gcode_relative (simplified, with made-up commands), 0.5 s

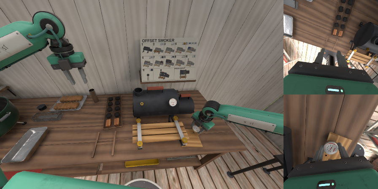R 507 -326 77, 2 0 -100, -82 -57 -2, 48. L 477 335 433, -1 0 -100, 34 -94 -1, 42. Base. Head 6 41. Camera 139 8 674, 75 8 -66, 10 -99 0

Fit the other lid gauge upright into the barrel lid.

T1 G91 G1 X-6.7 Y78.1 Z78.7 A0.6 B-11.8 C1.4 S38.0
T2 G91 G1 X-0.3 Y0.0 Z0.1
